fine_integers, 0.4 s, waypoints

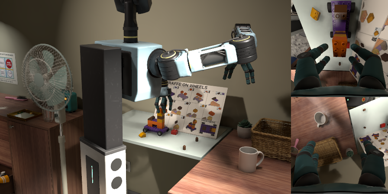R 491 -256 388, 0 0 -100, 0 100 0, 112, tips 19 -66 131, 19 66 131, -19 66 131, -19 -66 131. L 421 175 148, 0 -12 -99, 95 31 -4, 53, tips 19 34 131, 19 -35 131, -19 -34 131, -19 33 131. Base. Camera -842 -1188 721, 61 75 -26, 77 -64 0
49130,-25614,38773,-5,-31396,-1,11170,1858,-6584,13116,1857,6568,13122,-1857,6568,13122,-1857,-6568,13122,42080,17501,14763,17947,24907,-1430,5277,1880,3431,13065,1857,-3466,13091,-1857,-3363,13113,-1857,3341,13110,0,0,0

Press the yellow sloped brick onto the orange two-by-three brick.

49135,-25615,38758,-8,-31407,7,11170,1858,-6583,13117,1857,6567,13123,-1857,6567,13122,-1857,-6567,13122,42055,17460,16286,17948,24904,-1421,5214,1880,3390,13140,1857,-3420,13088,-1857,-3385,13105,-1857,3343,13091,16,-2,-1
